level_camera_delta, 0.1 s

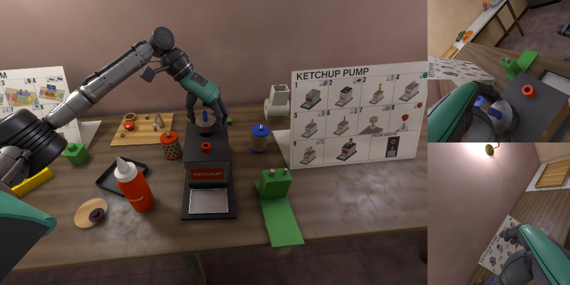R 386 -66 163, -59 37 72, 81 26 53, 96, tips 15 -12 123, 21 106 124, 4 106 125, -13 107 122, -28 104 102. L -36 344 432, -1 100 -1, -95 -1 31, 58, tips 15 -9 124, 24 -83 126, 7 -83 126, -10 -42 56, -22 -42 51. Base. Head 22 39. Camera 519, -3 70 71, 100 4 0

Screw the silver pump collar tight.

R500500499 L500499500500449499501t500500500i500500500m500499500r500502504l500502503 B500500500
